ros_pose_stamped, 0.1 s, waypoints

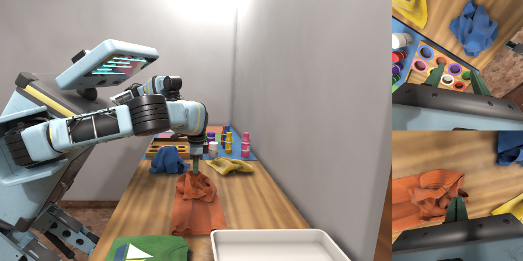R 535 25 80, 0 14 -99, 1 99 14, 2. L 430 350 191, 0 0 -100, -94 -34 0, 60. Base. Camera 495 -943 455, 4 98 -22, 100 -4 2
right_pose: {position: {x: 0.5345, y: 0.0250, z: 0.0804}, orientation: {x: -0.006, y: -0.998, z: -0.070, w: 0.001}}
right_gripper: {position: 0.0020}
left_pose: {position: {x: 0.4303, y: 0.3499, z: 0.1913}, orientation: {x: -0.819, y: 0.573, z: -0.001, w: 0.003}}
left_gripper: {position: 0.0604}
base: {forward: 0.0000, left: 0.0000, turn_left: 0.000}

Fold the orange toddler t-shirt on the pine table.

right_pose: {position: {x: 0.5352, y: 0.0374, z: 0.0589}, orientation: {x: -0.004, y: -0.997, z: -0.083, w: -0.002}}
right_gripper: {position: 0.0000}
left_pose: {position: {x: 0.4307, y: 0.3495, z: 0.1907}, orientation: {x: -0.819, y: 0.573, z: -0.001, w: 0.002}}
base: {forward: 0.0001, left: -0.0004, turn_left: 0.000}
